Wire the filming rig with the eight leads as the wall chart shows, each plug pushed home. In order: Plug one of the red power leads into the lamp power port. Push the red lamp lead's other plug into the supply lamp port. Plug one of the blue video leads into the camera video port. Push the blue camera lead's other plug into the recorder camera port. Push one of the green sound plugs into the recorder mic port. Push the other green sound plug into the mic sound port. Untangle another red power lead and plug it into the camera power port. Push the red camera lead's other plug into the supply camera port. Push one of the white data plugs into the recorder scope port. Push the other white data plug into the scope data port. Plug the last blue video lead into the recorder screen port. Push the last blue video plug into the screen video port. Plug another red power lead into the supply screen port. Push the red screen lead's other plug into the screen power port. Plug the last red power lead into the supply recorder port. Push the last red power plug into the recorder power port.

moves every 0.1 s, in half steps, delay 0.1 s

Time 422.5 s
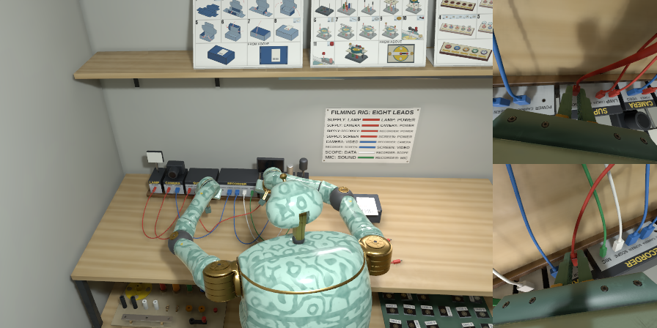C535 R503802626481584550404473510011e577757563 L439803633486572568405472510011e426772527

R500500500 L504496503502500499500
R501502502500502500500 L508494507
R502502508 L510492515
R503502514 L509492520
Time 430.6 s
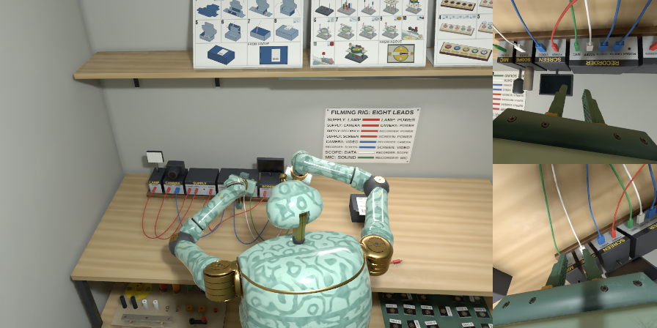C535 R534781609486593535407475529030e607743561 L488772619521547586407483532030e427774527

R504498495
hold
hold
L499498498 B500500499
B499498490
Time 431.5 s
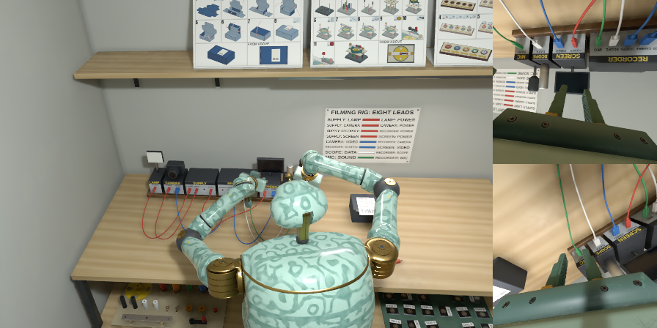C535 R549781608489593535410476536030e618743555 L503771621529545584410484540030e435775534

B494485434
B494486439
B495488448
B497491464
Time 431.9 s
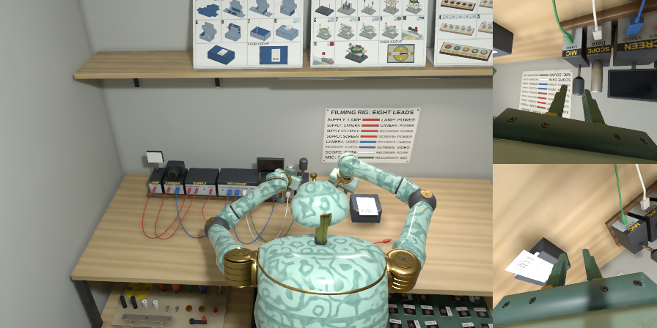C535 R585781600495593536418476552030e644743536 L543771621544545578418484556030e460775549

B499495481
R496500500
hold
hold
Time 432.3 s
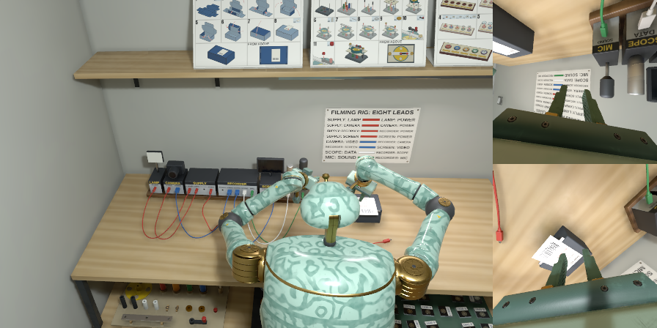C535 R598781596498593536422476558030e652743527 L557771620549545575422484561030e470775553

hold
hold
hold
R508506489496502502500 L515506490498508496500
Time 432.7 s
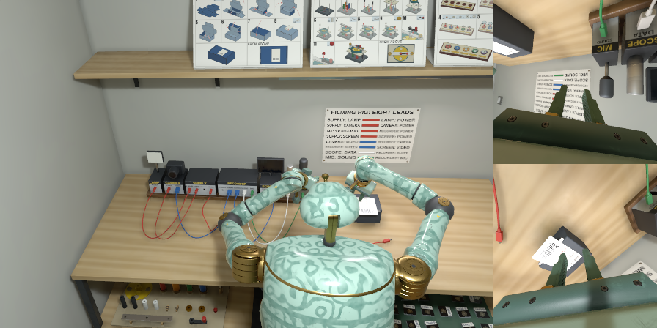C535 R598781596498593536422476558030e652743528 L557771620549545575422484561030e470775553

R519514476493504504500 L535516477497518495500
R542520451487512505500 L567530451492530493500
R558522426479520507500 L591538424487540493500
R566516408475526509500 L602538407484538495500
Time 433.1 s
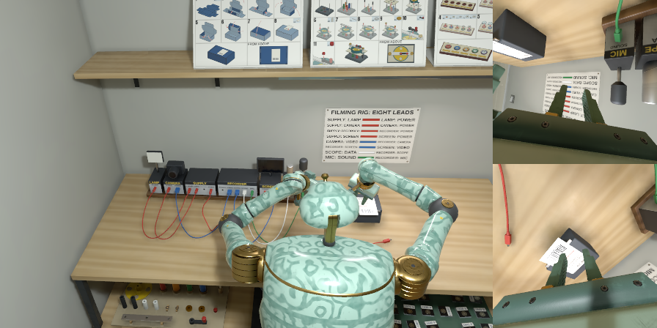C535 R602784591497595531425478562030e656743525 L564775615559546566430489570030e471777553

R567512401475530509500 L602534402480532501500
R565504397475532509500 L600528399479528507500
R562502396474534511500 L596526399481524510500
R561502394474536511500 L595528397479522511500
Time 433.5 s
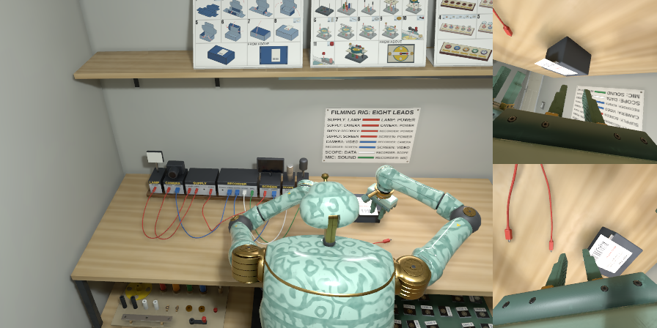C535 R616787571496599515440485579030e669742511 L586783595572553544449499586030e481779554

R558508396475536513500 L592532401480520513500
R553520399478534514500 L593540407482520514500
R546536407480532513500 L592550417484520513500
R532554428483526511500 L581560436488516511500
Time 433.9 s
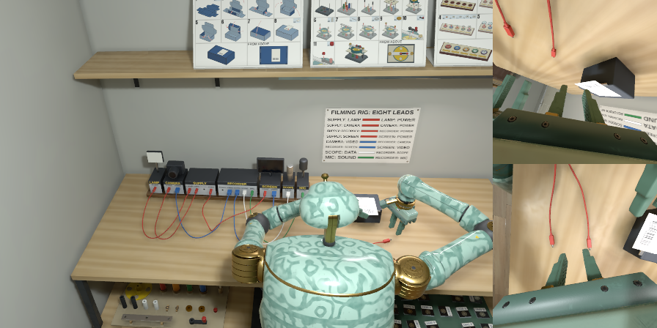C535 R628789550488599501463494593030e680742493 L606790575572565524462508592030e499778554

R518562449489518508500 L566564458492510506500
R507554471 L541552480
R501536486498504501500 L522534495498502501500
R500518496 L507516501
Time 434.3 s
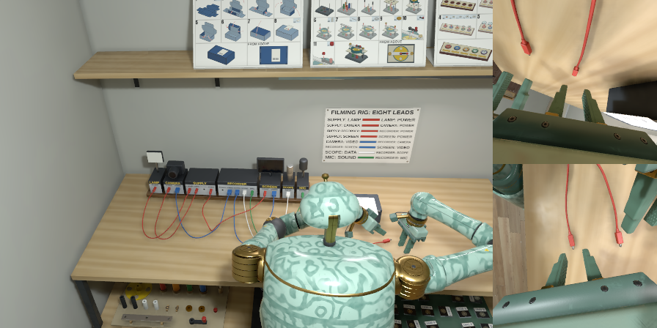C535 R633801539482598495477501597030e684748481 L620803565570570514469512594030e512780549

R499506498
hold
hold
hold
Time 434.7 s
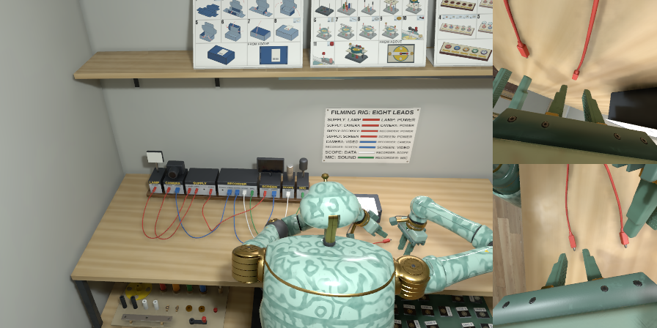C535 R633803539482598495478501597030e684749481 L621805565570570513470512594030e513781549

R499504498 L502506499
R499512498 L503512496
R496526497 L509524495502498499500
R494536494 L514534497
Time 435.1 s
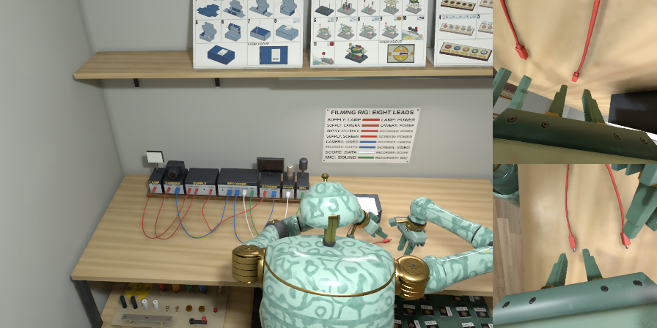C535 R633805539482598495478501597030e684749481 L622807565570570513469512594030e514782548

R494534494 L517534498
R495528496 L518526499
R496520497 L513518500
R496512497 L509510500
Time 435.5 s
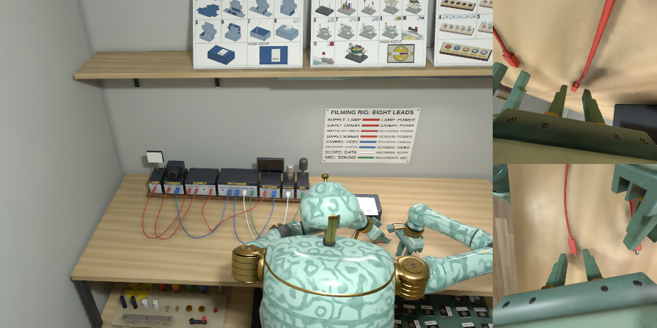C535 R632812538482598495478501597030e684751481 L626814565570570514469512594030e517785545

R497504499500500500500
L500500500
R500498500
R500498500500500500470 L500500500500500500470
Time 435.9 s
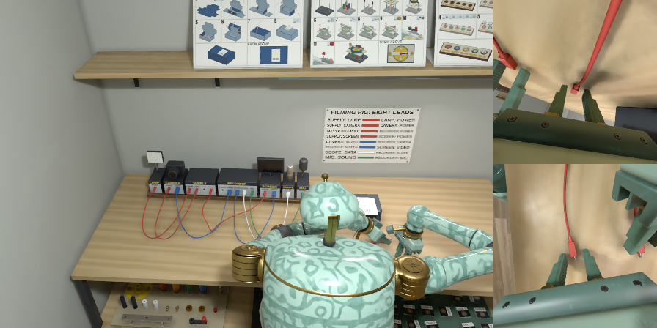C535 R632814538482598495478501597030e684752482 L626814565570570514469512594030e518785545

hold
hold
hold
hold
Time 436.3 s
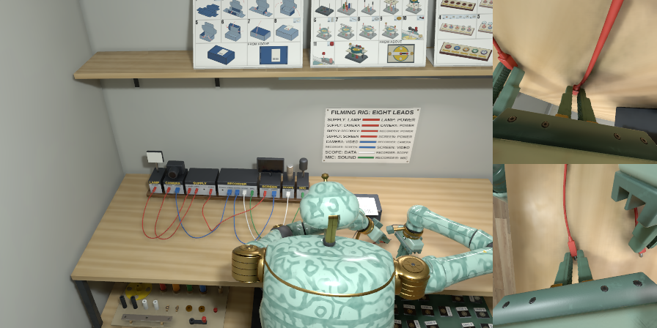C535 R632813538482598495478501597011e684752482 L626815565570570514469512594011e518785545

hold
R499480498 L497480499
R495458503503498501500 L492456502501496497500
R478428519508490502500 L474422514506486490500
R459404533514480504500 L452398526511476483500
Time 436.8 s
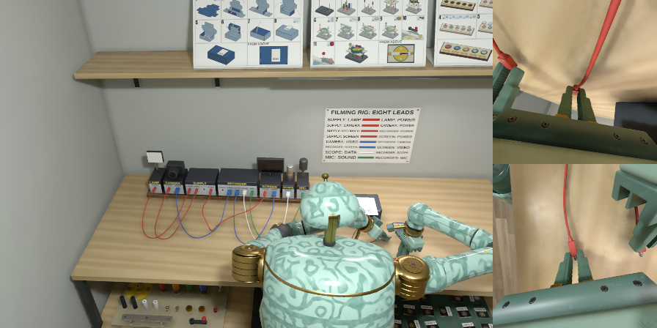C535 R631809538482598496477500597011e684751481 L626810565570570515468512594011e517784546

R442400549518472508500 L430394540517466477500
R431408557522468511500 L415402545521460475500
R428414557524472512500 L407406547518460479500
R431414548527478513500 L404410545515464485500
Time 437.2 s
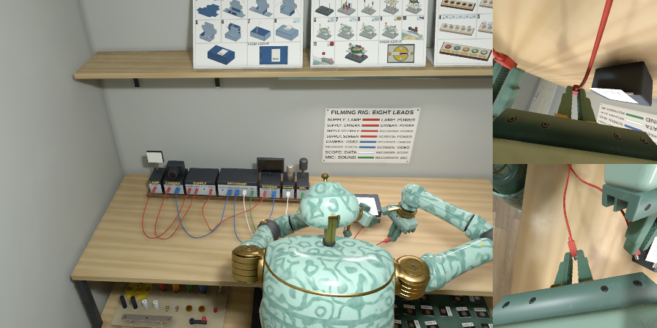C535 R620790547477597504460487591011e681745491 L612789573574555539449508586011e505783550

R436412541526484515500 L402410541510468493500e446474518
R439410535526488515500 L402410537504472495500e450462520
R442410531526492515500 L403412534501476497500e452454521
R444408530525494516500 L403414534498478501500
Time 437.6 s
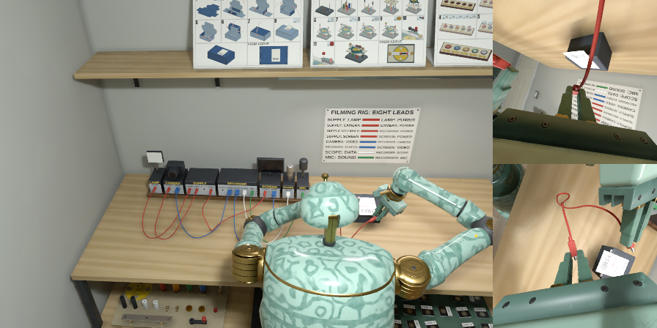C535 R607771556466592518451466580011e677739499 L592770581566546559431507572011e493779554

R445408529525494516500 L402412532496478502500
R448408526524496515500 L404412529494480501500
R452416521523498513500 L412418527492482502500
R459426517520500512500 L425430522492486502500
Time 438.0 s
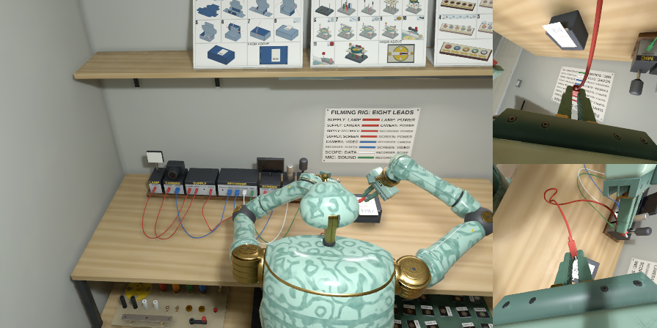C535 R595752562456584532452448571011e673734504 L571752588557547568421508560011e482768557

R472448511515500510500 L448450514494490501500
R485468506508500507500 L468468508498494501500
R492484502 L484484504
L495494503500498500500
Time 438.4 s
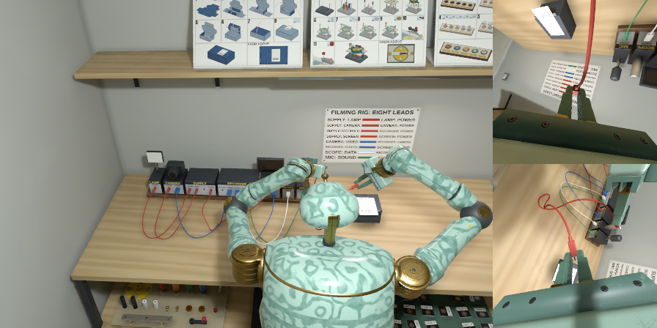C535 R589740565450577540456437564011e670731506 L560741592551550570416510554011e476758558

hold
R502500499 L501500497
hold
hold
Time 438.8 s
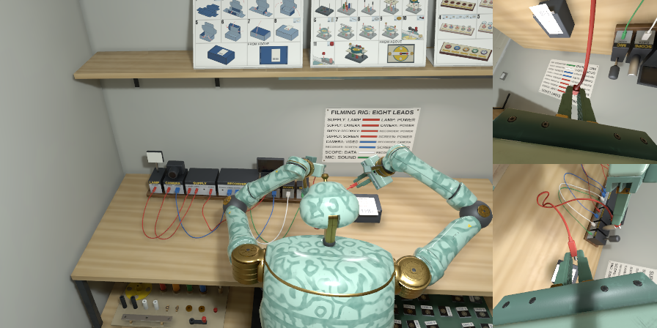C535 R588739565450576541456437564011e670730507 L559740592550550570416510553011e476757558

hold
hold
hold
L502498499
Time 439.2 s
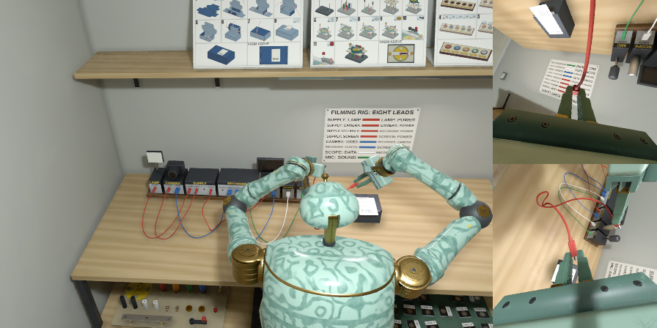C535 R588739565450576541456437564011e670730507 L559740592550550570416510553011e476757558

hold
hold
hold
hold
R482502505504498503500 L482496505
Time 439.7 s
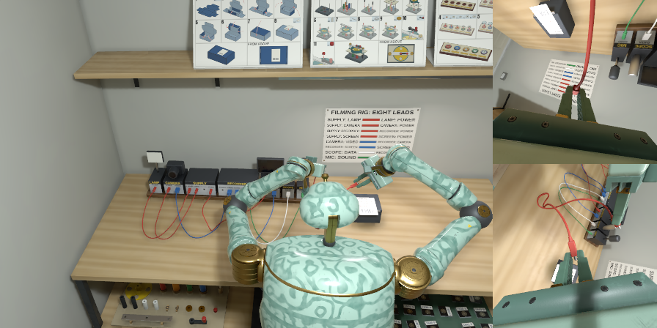C535 R588739565450576541456437564011e670730507 L559740592550550570416510553011e476757558

R459506513505496504500 L460492515498498501500
R424512527508494507500 L423484530497496499500
R394516539513494511500 L391480542497494499500e428506480
R379518542516492514500 L374482549496492500500e422510474
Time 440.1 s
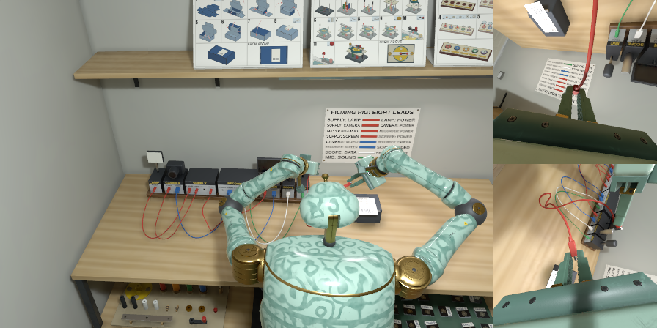C535 R580741568446574541456434561011e666731512 L551739595549551571415510552011e469757557

R378518543516492514500 L372486548496492500500
R379520542516492514500 L373492547496490502500
R381520541516490514500 L372500546496490502500
R385520539516490514500 L371508547496490502500
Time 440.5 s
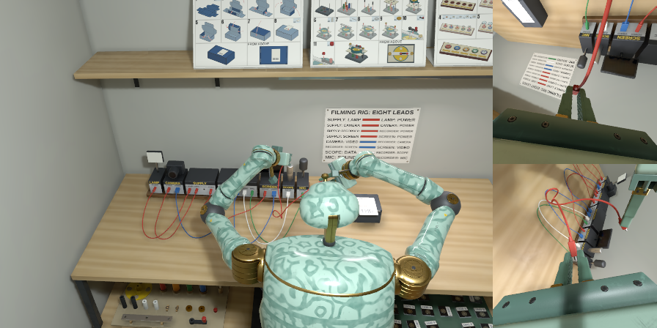C535 R555745577438564545460424551011e652735526 L524736605545554571412512547011e453759550

R388520537515492515500 L371516544495488503500e449516464
R392520535514492513500 L374526540496488505500e456520465
R398520534514492513500 L375536538496488505500
R406520532513494511500 L376548535495486507500
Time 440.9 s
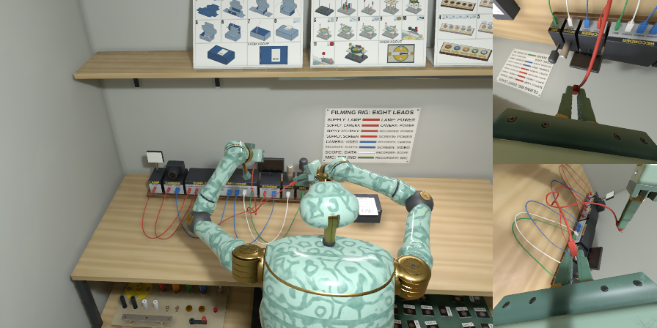C535 R531750586429553546464416541011e635742536 L497740615539557572409511540011e441762542

R413520528513494511500 L380556530495484507500
R420520525512494510500 L385568527495484507500
R428520523511494508500 L390580523493486508500
R438520520508496507500 L391586522493486508500e477528465
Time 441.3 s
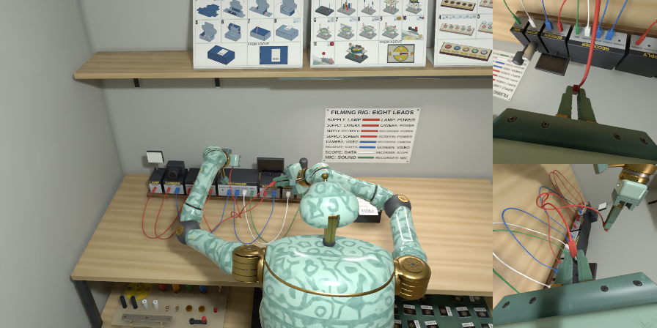C535 R512754592423544546468411532011e620750541 L471752622529562573405509530011e432767533

R448520517508496507500e456520503 L395588520493484508500
R457522514507498505500 L399590520493484508500
R466524509506498503500 L402592521493484508500
R479534502505498502500 L408598522493486508500
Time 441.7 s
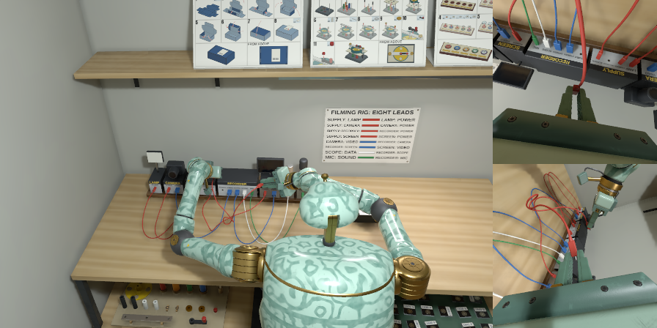C535 R500759596420538546472408527011e609754541 L449771626518567572402504520011e428772526

R488546499505500502500 L420602525493488508500
R492564498 L452598526496492505500
R491576496504500500500 L485586524
R494564497 L502564517501498502500
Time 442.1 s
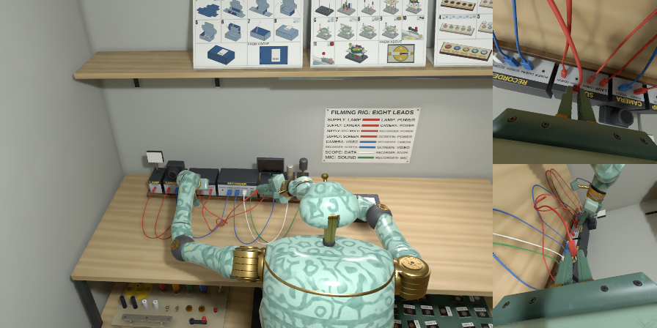C535 R497769596419536547473407523011e607762541 L432792631509571570401501512011e429777525

R499542498 L505540509
R502520499 L504518503
hold
hold
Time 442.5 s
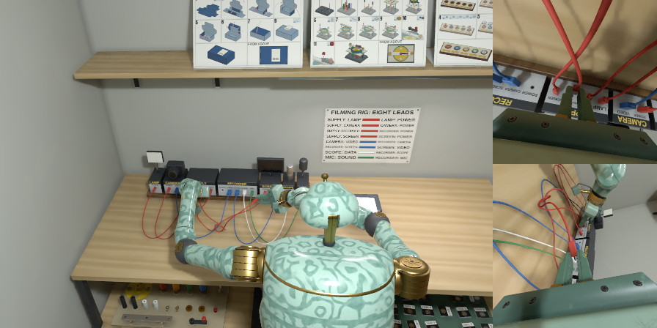C535 R496779596419535548472406522011e606769539 L432802634508571570401500511011e432781525

hold
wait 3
L503496501
hold
hold
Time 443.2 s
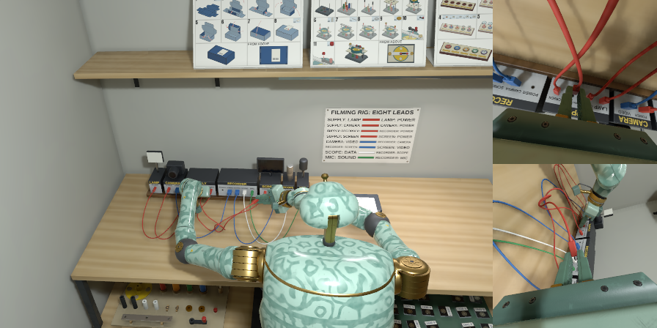C535 R496779596419535548472406522011e606769539 L433801634508571570401500511011e432781526

hold
L501496502
L502494508
L501494515
L503496519
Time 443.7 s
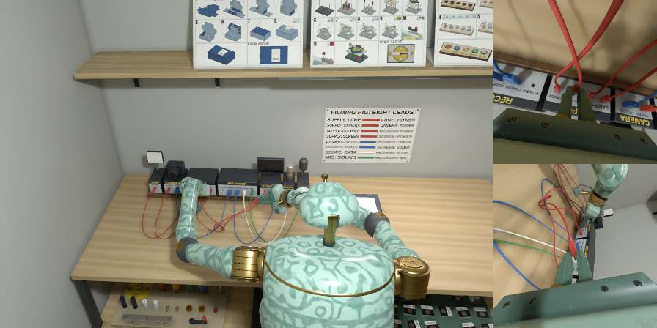C535 R496779596420535548472406522011e606769539 L433801635508571570401500511011e433781527

L502496517
L502498512
hold
hold
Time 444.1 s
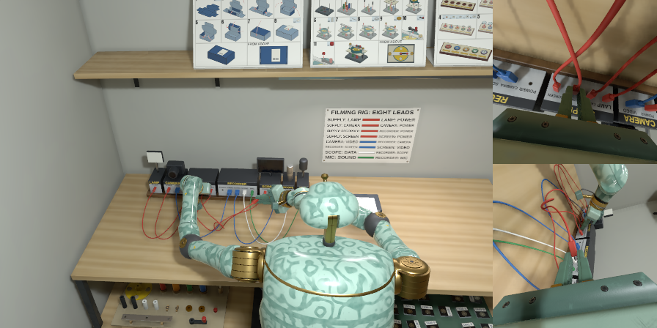C535 R496779596419535548472406522011e606769539 L433801638508571570401500511011e435780530

L502496504
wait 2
L502496508
L504496512
L505496513
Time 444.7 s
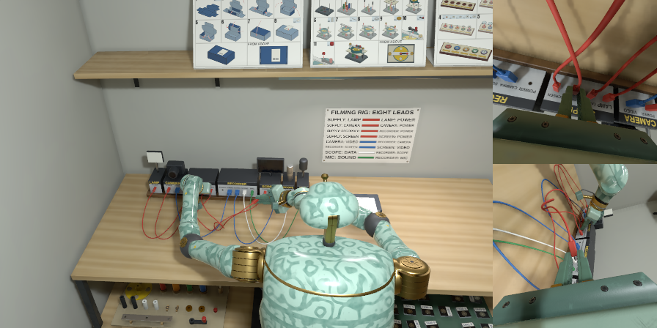C535 R496779596420535548472406522011e606769539 L433801639508572569401500511011e436780531

hold
R500500500 L504496512
hold
L504496512
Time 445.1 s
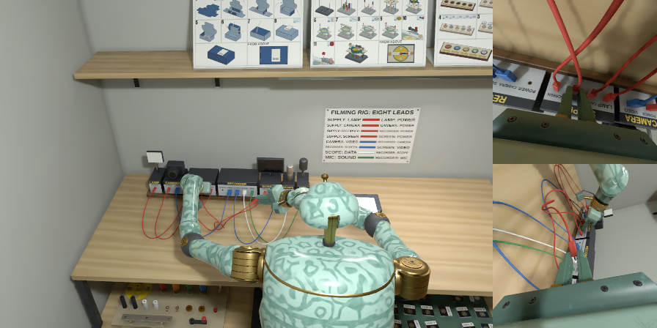C535 R496779596419535548472406522011e606769539 L433801639508572569401500511011e436780532

L505496509
hold
L505496509
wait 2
L502498499502500499500
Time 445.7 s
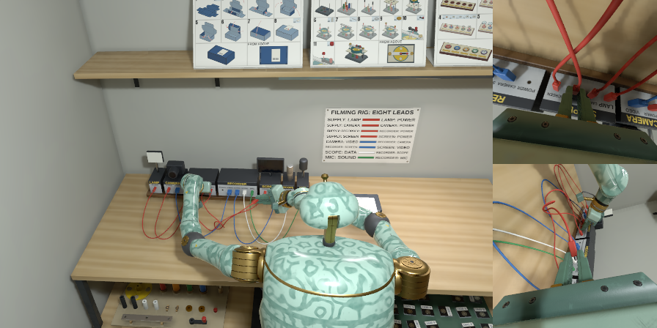C535 R496779596419535548472406522011e606769539 L433801640507572569401500511011e437779533

L504496500504500498500
hold
hold
hold
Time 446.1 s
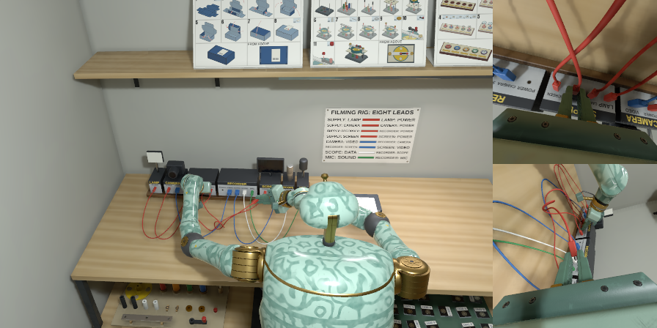C535 R496779596420535548472406522011e606769539 L433801640507571570401500511011e437780532

L505496497
L504496495
hold
hold
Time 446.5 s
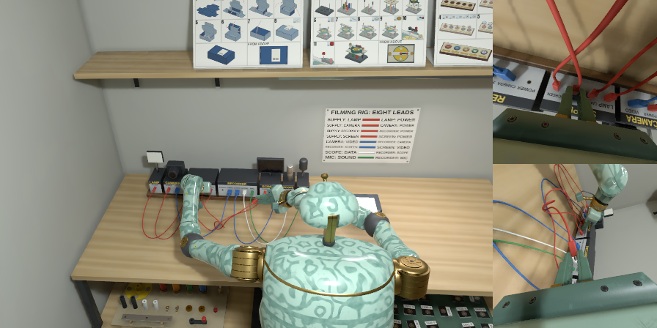C535 R496779596420535548472406522011e606769539 L433801640507571570401500511011e436780532

L505496497
L504496500
hold
L504496500
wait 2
L504496500502500499510
L504496500502500499507
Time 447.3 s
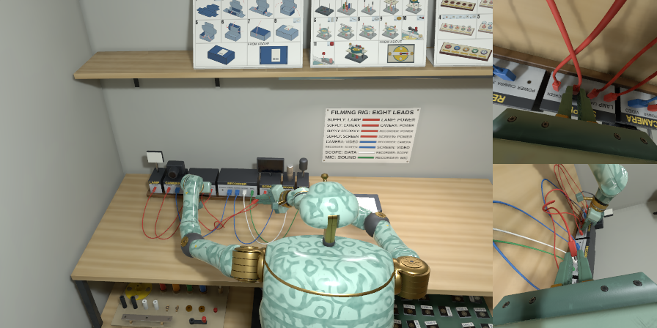C535 R496779596419535548472406522011e606769539 L433801640508571570401500511011e437780532

hold
hold
L500492491
L499480480
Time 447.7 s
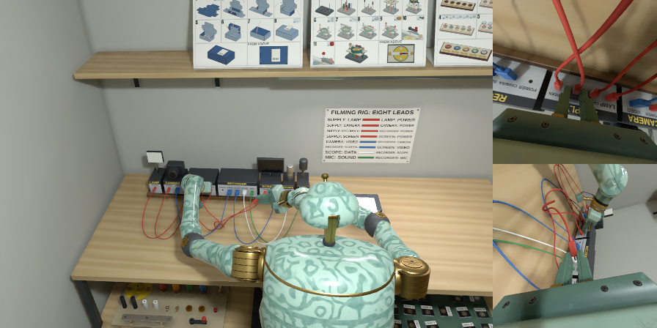C535 R496779596420535548472406522011e606769539 L434801640508571570401500511018e437780532

L506462460498504501500
L520442439495508498500
L551440430486516496500
L590456438478526493500
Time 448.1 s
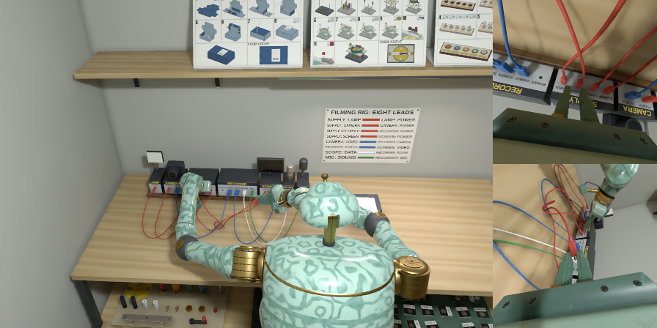C535 R496779596419535548472406522011e606769539 L436793633509572569401500513018e431778527

L613468444474534494510
L616466440471536493500
L607458429470536491500
L598450420472534490500
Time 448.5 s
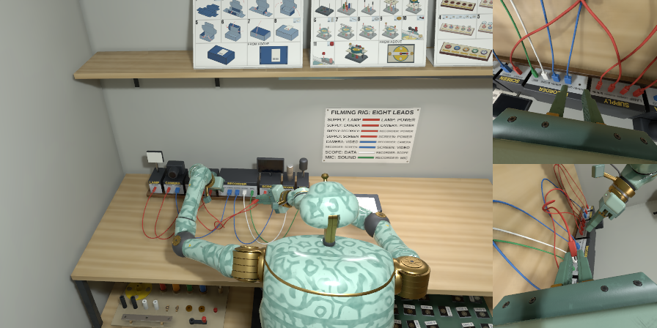C535 R496779596420535548472406522011e606769539 L456785620525581552406508532028e430773528

L592446414473534492500
L586446411473534492500
L581454414473530492500
L577470423476528493500
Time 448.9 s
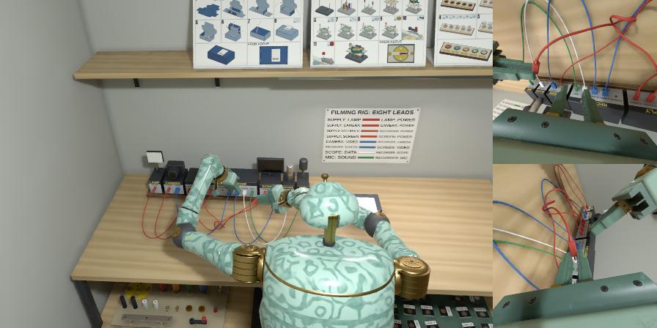C535 R496779596419535548472406522011e606769539 L476775603540587529416522550028e430766531

L565490443482522496500
L543506470489512497500
L524510489495506498500
L509506495
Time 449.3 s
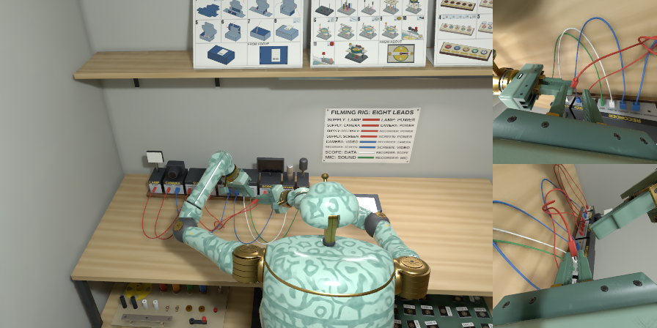C535 R496779596419535548472406522011e606769539 L489773591545588512425531558028e431762533

hold
hold
hold
hold
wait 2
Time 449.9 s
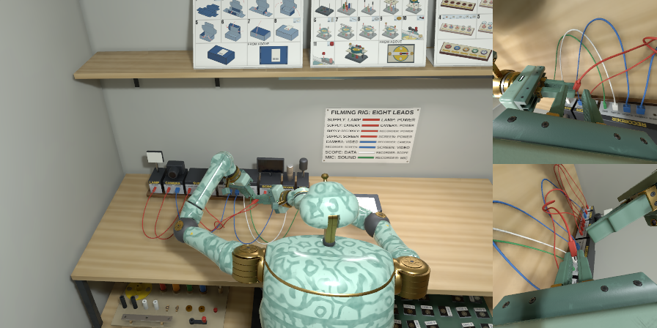C535 R496779596419535548472406522011e606769539 L490774591546588510426532559028e432763534

L499500498
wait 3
L500504500
L502512499
L507524501
L510532502e506526499
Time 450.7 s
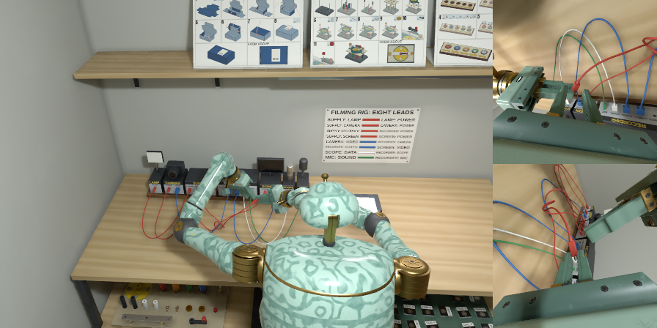C535 R496779596419535548472406522011e606769539 L490775591546588510426532559028e432763533

L511534503
L510528502
L509520500
L506510499
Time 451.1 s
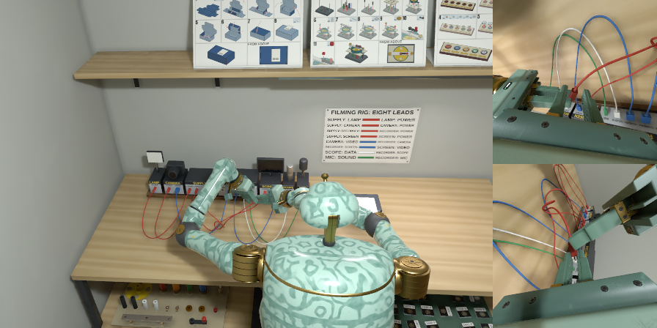C535 R496779596419535548472406522011e606769539 L492782592546588510426532559028e433768533

hold
L502500499
L500500500500500500472
hold
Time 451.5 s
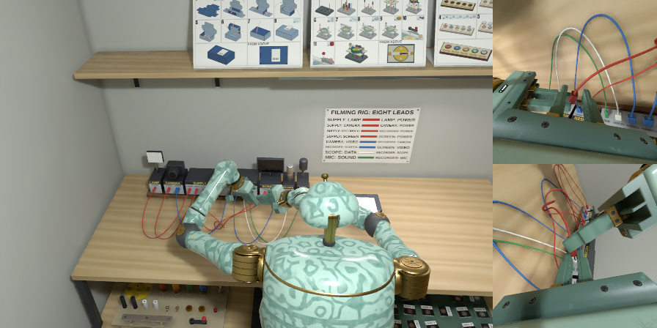C535 R496779596419535548472406522011e606769539 L492783592546588510426532559028e433769533

hold
hold
hold
hold
R501498497500500500510
